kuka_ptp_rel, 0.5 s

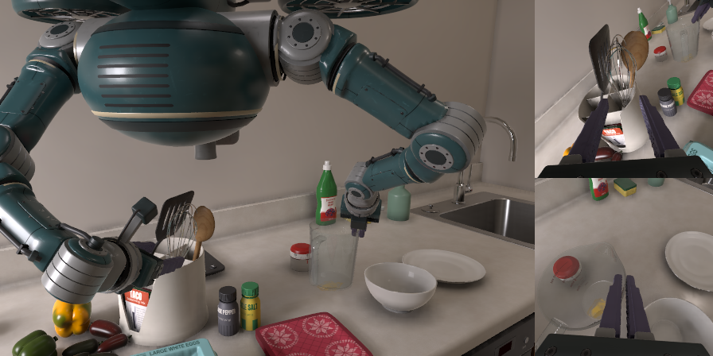R joints -22 60 -24 117 -5 -37 -107, 321 -290 136, 71 1 -70, -6 -100 -7, 6. L joints -52 6 -81 68 -121 -100 -81, -31 31 198, 95 5 -32, -7 -94 -35, 47. Torso joints 817. Camera -609 -277 470, 95 21 -22, 22 -98 0

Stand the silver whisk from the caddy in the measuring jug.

R: PTP_REL {A1 -0.13, A2 0.02, A3 0.05, A4 0.03, A5 -0.06, A6 0.02, A7 0.05}
R: GRIP(0.1)
L: PTP_REL {A1 5.00, A2 2.95, A3 3.47, A4 9.48, A5 3.85, A6 8.47, A7 -4.01}
